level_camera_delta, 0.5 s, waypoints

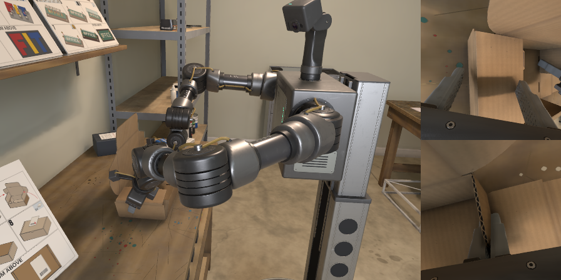R -213 599 1159, -49 87 6, 12 0 99, 3. L -214 537 911, -30 74 60, 32 -52 79, 72. Base. Camera 1437, 1 35 94, 100 -3 0

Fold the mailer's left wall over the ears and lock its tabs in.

R500516500500500499498 L490501530499501501500 B500500500
